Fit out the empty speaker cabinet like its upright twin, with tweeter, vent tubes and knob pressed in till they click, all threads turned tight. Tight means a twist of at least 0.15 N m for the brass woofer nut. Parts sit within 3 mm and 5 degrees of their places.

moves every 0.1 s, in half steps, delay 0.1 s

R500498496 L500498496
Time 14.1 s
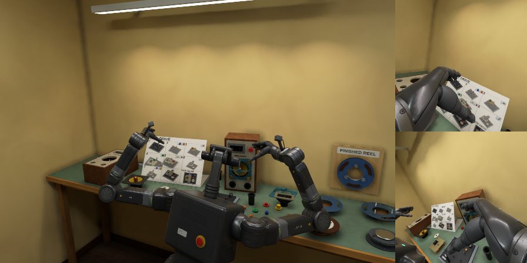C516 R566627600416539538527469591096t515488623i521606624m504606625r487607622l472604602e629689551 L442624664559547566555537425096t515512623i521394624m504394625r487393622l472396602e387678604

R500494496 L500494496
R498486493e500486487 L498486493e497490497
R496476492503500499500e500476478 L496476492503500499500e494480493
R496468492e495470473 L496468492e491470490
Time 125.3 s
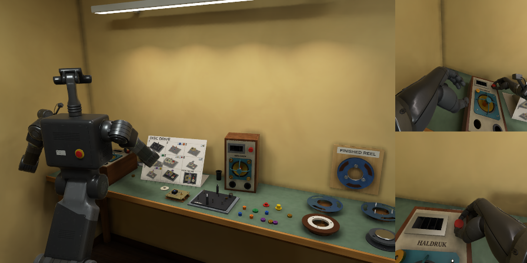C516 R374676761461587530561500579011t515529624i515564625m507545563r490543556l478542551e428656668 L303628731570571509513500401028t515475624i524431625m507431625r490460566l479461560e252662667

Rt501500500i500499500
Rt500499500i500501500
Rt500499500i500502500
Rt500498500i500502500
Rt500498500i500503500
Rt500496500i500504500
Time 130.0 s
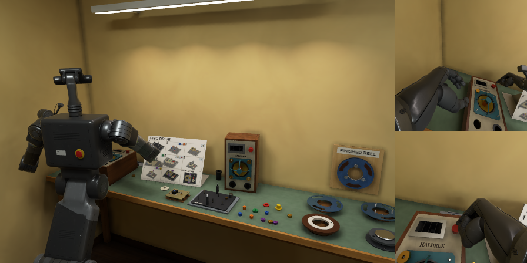C516 R374666760467591526561500579000t521545580i517548625m506544574r490540566l478539560e428649674 L303628731570571509513500401028t515475624i524431625m507431625r490460566l479461560e252662667

R496512500485500482500
R498518499492500488500
R501524498
R503526497
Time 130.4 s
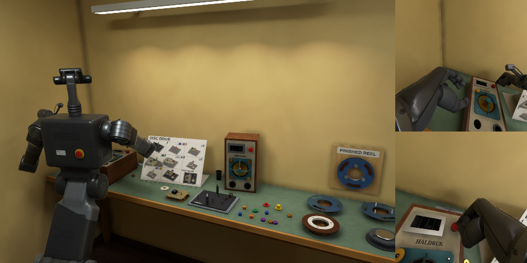C516 R373669761479596516560500580000t521545580i517548625m506544574r490540566l478539560e422645678 L303629732570571509513500401028t515475624i524431625m507431625r490460566l479461560e252662667

R503520497
R501512498
R501504498
hold
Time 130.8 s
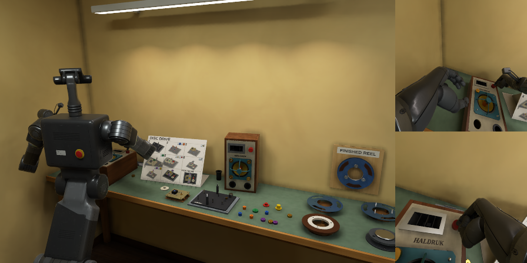C516 R374674761479597516561500580000t521545580i517547624m506544574r490540566l478539560e422647677 L303628731570571509513500401028t515475624i524431625m507431625r490460566l479461560e252662667

hold
R501508498
R501514498
R501518496
R500524496i500502501
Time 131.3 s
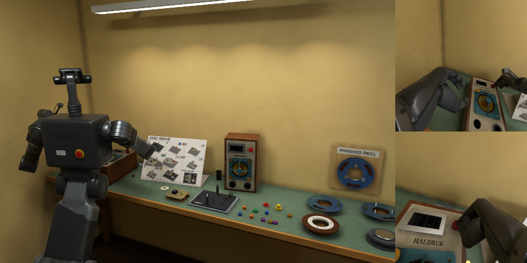C516 R374674761479596517561499580000t521544580i517546624m506544574r490540566l478539560e422647677 L303628731570571510513500401028t515475624i524431625m507431625r490460566l479461560e252662667

R500528496
R500534496i499504501
R500540496i499504501
R500544496i499504501
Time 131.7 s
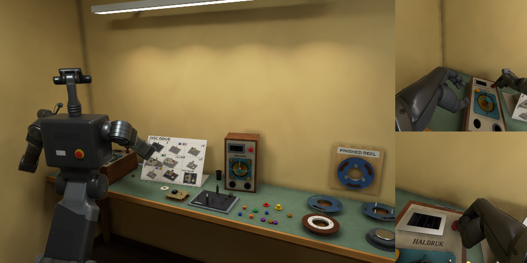C516 R374674761479596518561498580000t521544580i518545623m506544574r490540566l478539560e422648677 L303628731570571510513500401028t515475624i524431625m507431625r490460566l479461560e252662667

R498550495494500500500i499506502e498508493
R498552495i499507502
R498554495
R502502505500500500500i499508503
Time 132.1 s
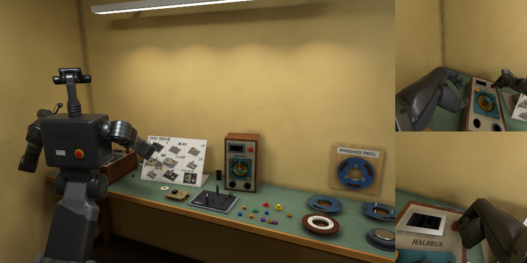C516 R374674761479596519561497579000t521543580i518544623m506544574r490540566l478539560e422647677 L303628730570571510513500401028t515475624i524431625m507431625r490460566l479461560e252662667

Ri498509503
Ri499507502
Ri499503501
hold
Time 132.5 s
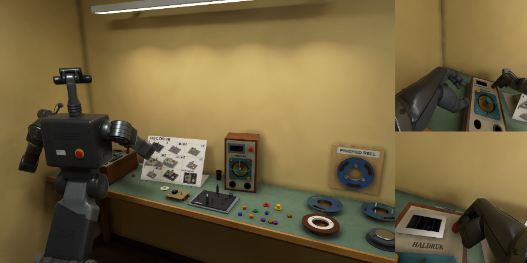C516 R374674762480596519561497579000t521544580i517548624m506544574r490540566l478539560e423647677 L302628732570571509513500401028t515475624i524431625m507431625r490460566l479461560e252662667

R501504496
R501494492
R499480485
R488468491497496501500i500500499
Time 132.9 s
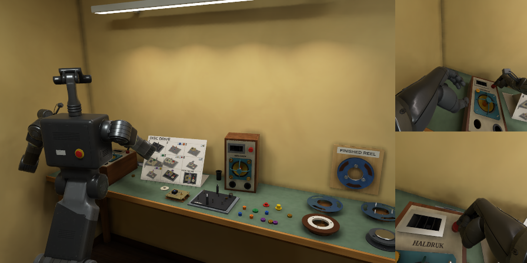C516 R374673761480596519561497579000t521544580i517550625m506544574r490540566l478539560e423647677 L303628731570571509513500401028t515475624i524431625m507431625r490460566l479461560e252662667

R473466505497490501500i500498499
R447484521498480499500
R424508531496470499500i501497499e454472526
R422522533496470500500e459462530
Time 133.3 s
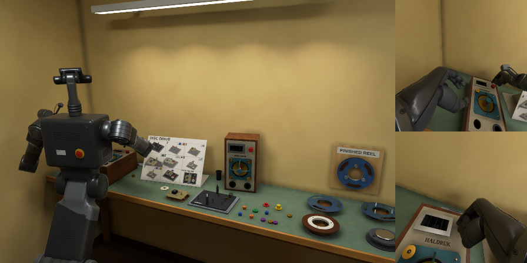C516 R366670764478596515552499585000t521544580i517549624m506544574r490540566l478539560e419644679 L303628731570571509513500401028t515475624i524431625m507431625r490460566l479461560e252662667

R439524526497476501500e475458527
R467526515497484501500i500499500e489468517
R490526505e501480509
R503524499e505490504
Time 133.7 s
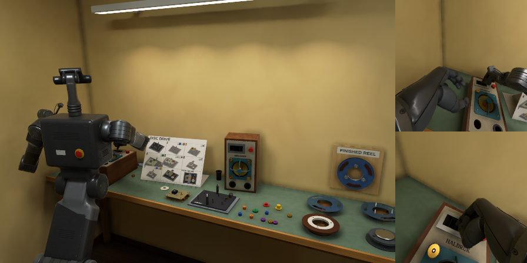C516 R354675768476597508538501592000t521544580i518546624m506544574r490540566l478539560e413637685 L303628732570571509513500401028t515475624i524431625m507431625r490460566l479461560e252662667

R503520497i499501501e506494502
R501510496e502496501
R501506496i499503501
hold
